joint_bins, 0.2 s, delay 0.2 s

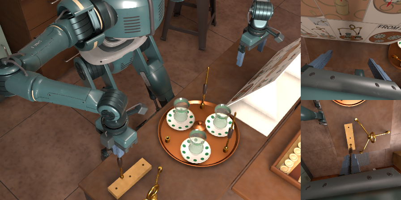R joints 117 67 -111 102 -80 92 -67, 438 -363 210, 0 -1 -100, 99 17 0, 5. L joints 83 71 -85 121 -93 91 49, 378 302 131, -1 1 -100, 0 -100 -1, 110. Torso joints 328. Base. Camera 937 -657 1119, -49 41 -77, 64 76 -1

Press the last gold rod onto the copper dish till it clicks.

127 109 130 140 134 121 157 0 128 128 128 128 128 128 128 255 128 128 128 128
